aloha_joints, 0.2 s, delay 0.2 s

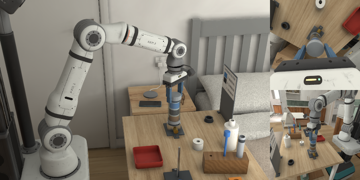R joints -15 20 93 0 67 -111, 572 133 951, 1 0 -100, -81 -59 0, 65. Torso joints 350. Camera 211 -1063 1612, 14 88 -45, 99 -17 -3
[-0.256, 0.348, 1.624, -0.006, 1.166, -1.938, 0.59, 0.350]

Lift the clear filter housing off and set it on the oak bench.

[-0.253, 0.348, 1.621, 0.001, 1.170, -1.098, 0.59, 0.350]
